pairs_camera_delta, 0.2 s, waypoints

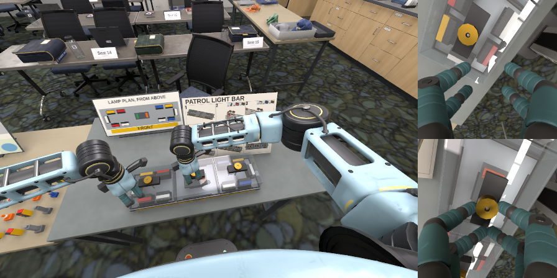R -74 139 606, 0 61 79, 50 69 -53, 24, tips 18 -20 131, 19 20 131, -19 6 126, -19 -6 126. L -260 180 529, 0 61 79, 65 60 -47, 43, tips 19 30 131, 19 -30 131, -19 -30 131, -19 29 131. Base. Camera 1530, 0 -61 -79

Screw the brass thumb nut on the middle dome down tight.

R: position x=-2 y=-9 z=+6 rotation rx=-0.1 ry=+22.2 rz=+28.9 grip=-15 thumb thumb_x=+0 thumb_y=+17 thumb_z=-6 index index_x=+0 index_y=-22 index_z=-10 middle middle_x=+0 middle_y=-7 middle_z=-2 ring ring_x=+0 ring_y=+7 ring_z=-2 | L: position x=+0 y=+0 z=+0 grip=+1 thumb thumb_x=+0 thumb_y=+0 thumb_z=+0 index index_x=+0 index_y=-1 index_z=-1 middle middle_x=+0 middle_y=+0 middle_z=+0 ring ring_x=+0 ring_y=+0 ring_z=+0 | base forward=+0 left=+0 turn_left=+0.0
